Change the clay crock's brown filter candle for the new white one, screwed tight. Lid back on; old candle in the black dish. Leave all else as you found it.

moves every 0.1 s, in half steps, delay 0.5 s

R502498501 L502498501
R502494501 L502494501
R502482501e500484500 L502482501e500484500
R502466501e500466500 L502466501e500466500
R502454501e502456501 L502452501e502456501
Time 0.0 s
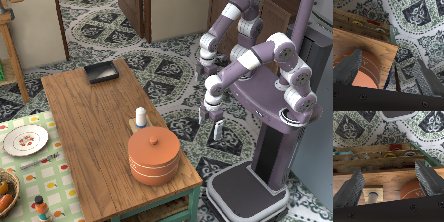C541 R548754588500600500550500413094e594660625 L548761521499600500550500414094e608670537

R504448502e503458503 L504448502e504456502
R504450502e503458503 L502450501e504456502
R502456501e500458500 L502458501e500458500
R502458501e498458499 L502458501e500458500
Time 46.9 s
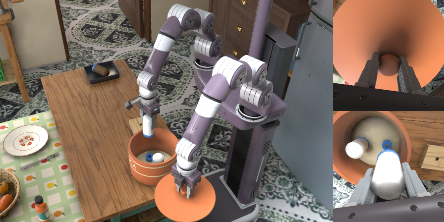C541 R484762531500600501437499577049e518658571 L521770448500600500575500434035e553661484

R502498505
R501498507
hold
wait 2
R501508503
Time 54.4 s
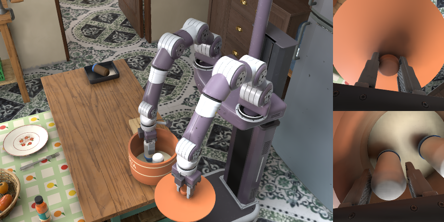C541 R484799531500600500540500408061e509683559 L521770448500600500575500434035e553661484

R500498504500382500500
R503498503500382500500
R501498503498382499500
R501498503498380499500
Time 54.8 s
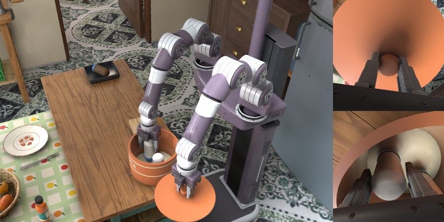C541 R484799531500600500597500475061e509683560 L521770448500600500575500434035e553661484

R501498503500382500500
R501498503500382500500
R501498503498380499500
R501498503498386499500
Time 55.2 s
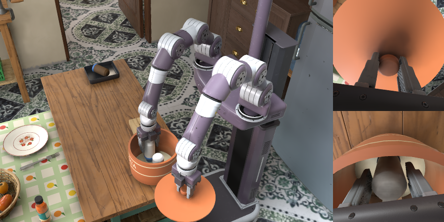C541 R484799531500600500580500559061e509683559 L521770448500600500575500434035e553661484

R503498503500410500500
R503498503500440500460
R501498503498468499460
R501498503498490499460
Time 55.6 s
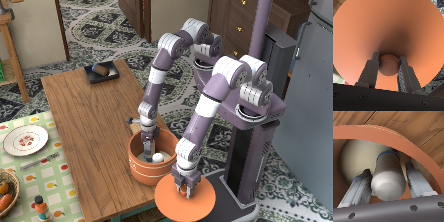C541 R484799531500600501503500600061e509683559 L521770448500600500575500434035e553661484

R501498503498500499490
R501498503498506499490
R501498503500538500490
R501498503500574500500
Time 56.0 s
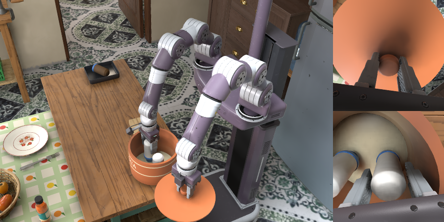C541 R484799531500600500440499580050e509683559 L521770448500600500575500434035e553661484

R501498503499600502500
R501498503499614502500
R501498503499618502500
R501498503501618503500
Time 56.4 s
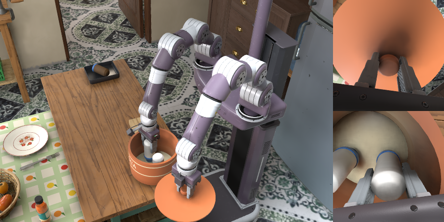C541 R484799531500600500437499578050e509683559 L521770448500600500575500434035e553661484

R501498503501618503500
R501498503501620503500
R499498502501620503500
R498498504502618501500
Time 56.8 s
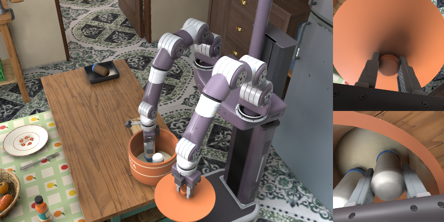C541 R484799531500600500490500600050e509683560 L521770448500600500575500434035e553661484

R498498504504618502500
R499498502504618502500
R499496502502620501500
R499496502502620501500
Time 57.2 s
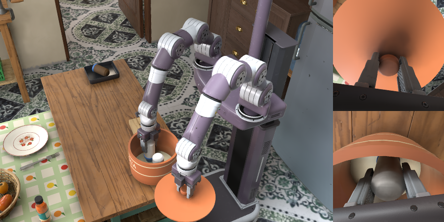C541 R484799531500600499579500561050e509683560 L521770448500600500575500434035e553661484

R498496504502618501500
R498496504503618499500
R498496504503620499500
R498496504503618499500
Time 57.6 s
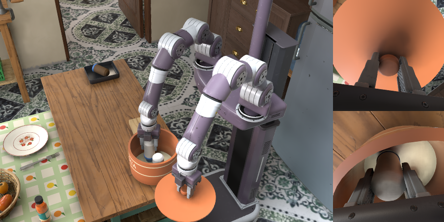C541 R484799531500600499597500477050e509683560 L521770448500600500575500434035e553661484

R498496504503620499500
R498496504503620499500
R498496504503620499500
R500496504503618499500
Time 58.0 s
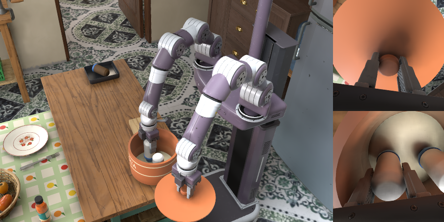C541 R484799531500600499552499415050e509683560 L521770448500600500575500434035e553661484

R500496504503618499500
R500496504501620498500
R500496504501620498500
R500496504501614498500
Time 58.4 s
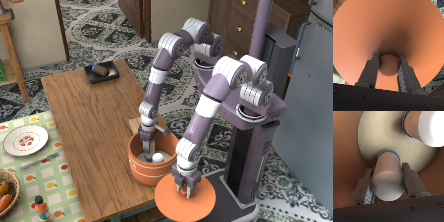C541 R484799531499600499456499410050e509683560 L521770448500600500575500434035e553661484

R500496504501590498500
R500496504501562498500
R500496504501532498500
hold
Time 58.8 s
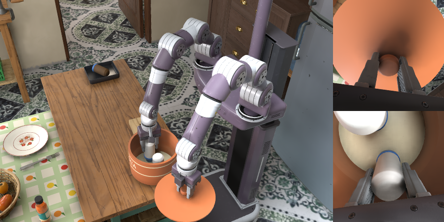C541 R484799531499600499402499479050e509683560 L521770448500600500575500434035e553661484

hold
R500494504501500498512
hold
R501498503501492498500
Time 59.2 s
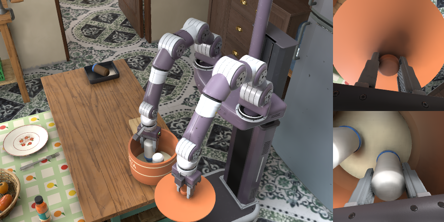C541 R484799531499600500411499545050e509683560 L521770448500600500575500434035e553661484

R501500503500460500500
R503500503500426500500
R503500503498400499500
R503500503498388499500
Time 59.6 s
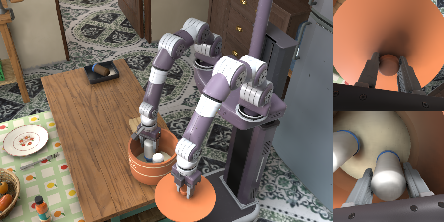C541 R484799531499600500413499550062e509683560 L521770448500600500575500434035e553661484

R501498503500384500500
R501498503501380498500
R501498503501380498500
R501498503498382499500
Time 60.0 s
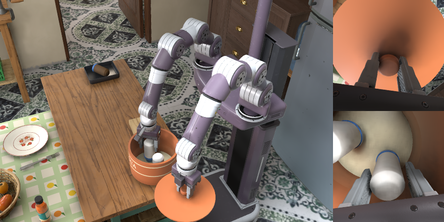C541 R484799531500600500403499523062e509683560 L521770448500600500575500434035e553661484

R501498503498382499500
R501498503500380500500
R501498503500380500500
R503498503499380497500
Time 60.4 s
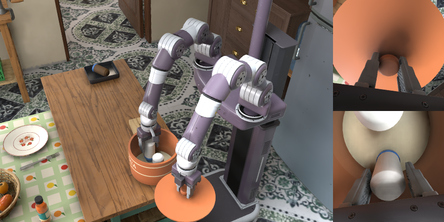C541 R484799531500600500420500440062e509683559 L521770448500600500575500434035e553661484

R502498505499382497500
R501498503500382500500
R501498503500382500500
R501498503500380500500
